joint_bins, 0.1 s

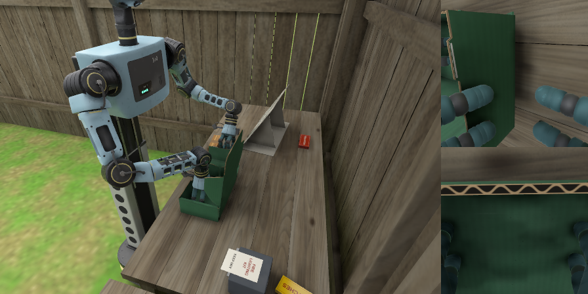R joints 19 18 -63 90 25 -83 -35, 336 -47 14, 0 0 -100, -7 100 0, 112, tips 19 -66 131, 19 65 131, -19 65 131, -19 -66 131. L joints -15 35 -7 109 63 -78 -74, 341 205 98, 3 -54 -84, -5 84 -54, 32, tips 19 24 109, 19 -24 109, -19 -24 109, -19 24 109. Torso joints 836. Base. Camera 715 -742 808, -32 76 -56, 92 39 -1

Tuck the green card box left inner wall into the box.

128 128 128 128 128 128 128 230 128 128 128 128 128 128 128 128 128 128 128 128 131 123 123 126 126 130 130 75 128 128 128 128 128 128 128 128 128 128 128 128 128 128 128 128
